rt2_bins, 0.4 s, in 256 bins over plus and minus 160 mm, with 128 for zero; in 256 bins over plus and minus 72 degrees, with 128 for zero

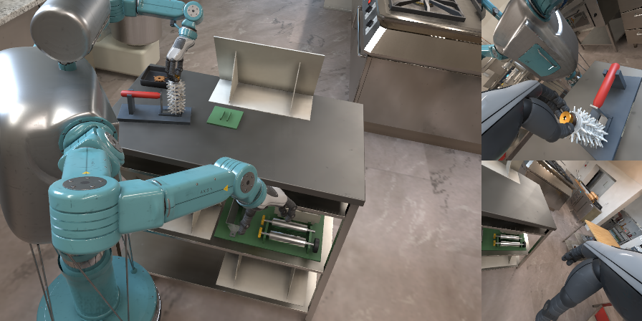R 386 -442 197, 0 0 -100, 100 0 0, 96, tips 15 -12 123, 21 106 124, 4 106 125. L 445 281 179, 0 -1 -100, 77 63 -1, 18, tips 15 -31 124, 24 -64 125, 6 -63 125. Base. Camera 2 -919 904, 40 64 -66, 88 -46 9

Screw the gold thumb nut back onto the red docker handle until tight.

0 128 128 128 128 128 128 0 128 128 128 128 128 128 128 128 128 128 127 128 128 128 47 248 128 128 128 128 128 128 128 128 128 128 128 128
